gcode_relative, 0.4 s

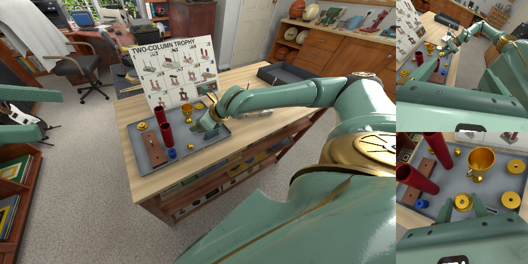R 480 -253 71, 59 27 -76, 42 -91 0, 44. L 429 58 328, -17 -92 -36, -98 12 15, 110. Camera 170 -45 456, 54 -38 -76, -58 -82 0

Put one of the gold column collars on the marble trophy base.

T1 G91 G1 X-18.3 Y-81.4 Z36.7 A0.3 B-0.2 C-17.2 S34.3
